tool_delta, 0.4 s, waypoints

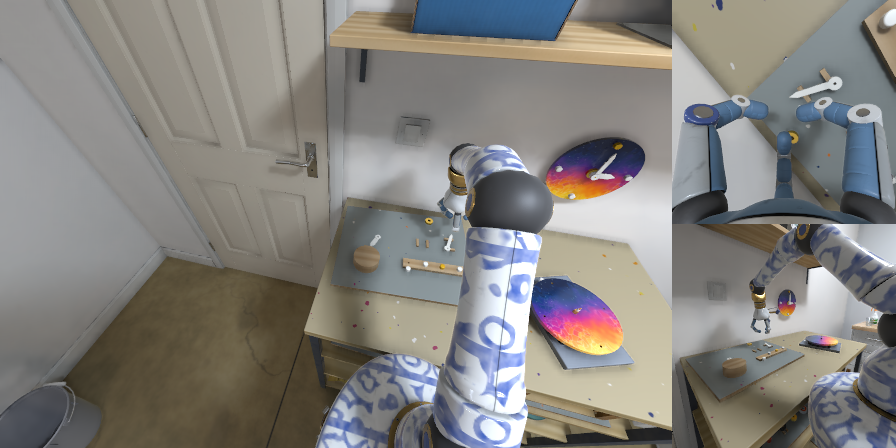R 386 595 550, 28 96 6, -95 28 -13, 34, tips 0 -28 134, 21 12 132, -21 12 132. Base. Camera 685, 0 74 67, 100 0 0

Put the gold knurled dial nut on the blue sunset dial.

R429547519469504506499t500503498i500501500m500500500 B500500500
